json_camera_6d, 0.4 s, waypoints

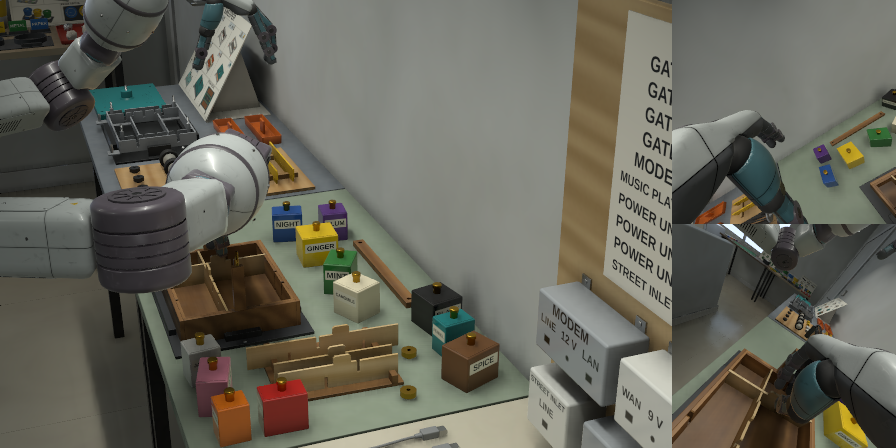R -216 35 1841, 0 87 49, -33 -47 82, 9, tips 21 43 153, 34 73 154, 9 73 155. L -199 -325 1947, 2 92 40, -95 15 -29, 119, tips 22 14 152, 34 -129 154, 9 -130 154. Base. Camera 1708, -2 -92 -40
{"right": {"position": [-0.216, 0.035, 1.841], "rotation": [-0.944, 0.160, -0.288, -0.330, -0.468, 0.820], "gripper": 0.009, "thumb": [0.021, 0.043, 0.153], "index": [0.034, 0.073, 0.154], "middle": [0.009, 0.073, 0.155]}, "left": {"position": [-0.199, -0.325, 1.947], "rotation": [0.323, 0.371, -0.871, -0.946, 0.146, -0.288], "gripper": 0.119, "thumb": [0.022, 0.014, 0.152], "index": [0.034, -0.129, 0.154], "middle": [0.009, -0.130, 0.154]}, "base": [0.000, 0.000, 0.000]}

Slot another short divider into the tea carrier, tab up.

{"right": {"position": [-0.142, 0.062, 1.725], "rotation": [-0.950, 0.149, -0.275, -0.312, -0.466, 0.828], "gripper": 0.009, "thumb": [0.021, 0.043, 0.153], "index": [0.034, 0.073, 0.154], "middle": [0.009, 0.072, 0.155]}, "left": {"position": [-0.198, -0.324, 1.947], "rotation": [0.323, 0.372, -0.871, -0.946, 0.146, -0.288], "gripper": 0.119, "thumb": [0.022, 0.014, 0.152], "index": [0.033, -0.130, 0.154], "middle": [0.009, -0.130, 0.154]}, "base": [0.000, 0.000, 0.000]}
